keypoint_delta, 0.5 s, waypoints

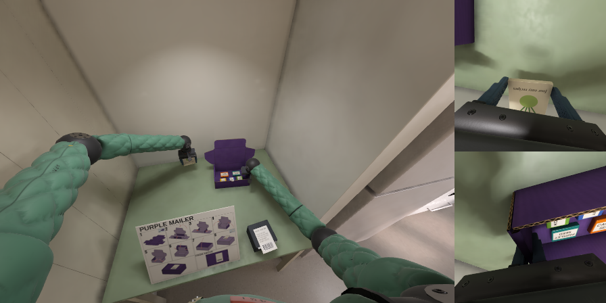R 150 875 728, -5 91 42, -99 0 -10, 9. L -276 798 775, -3 99 13, -98 0 -22, 87. Base. Head -5 41. Camera 913, 0 67 75, 100 0 0

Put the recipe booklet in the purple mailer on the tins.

R502501581486499501504499501 L500500500510499502491499498 B500500500
